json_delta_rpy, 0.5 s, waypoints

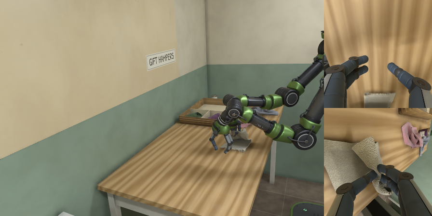R 554 98 874, -6 -66 -75, -7 -74 67, 0, tips 0 -10 144, 12 6 148, -12 7 148. L 571 373 886, 0 0 -100, 99 -16 0, 39, tips 0 28 145, 12 -28 147, -12 -27 146. Base. Camera 225 1556 1500, 47 -83 -29, -88 -47 -8

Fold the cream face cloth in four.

{"right": {"position": {"x": 0.9, "y": 25.3, "z": -16.8}, "rotation": {"roll": 1.5, "pitch": -0.3, "yaw": 0.2}, "thumb": {"thumb_x": 0.0, "thumb_y": 14.4, "thumb_z": -6.7}, "index": {"index_x": 0.0, "index_y": -16.1, "index_z": -8.0}, "middle": {"middle_x": 0.0, "middle_y": -15.3, "middle_z": -7.5}}, "left": {"position": {"x": 0.0, "y": -0.1, "z": 0.1}, "thumb": {"thumb_x": 0.0, "thumb_y": -0.2, "thumb_z": 0.0}, "index": {"index_x": 0.0, "index_y": -0.1, "index_z": 0.0}, "middle": {"middle_x": 0.0, "middle_y": 0.1, "middle_z": 0.1}}}
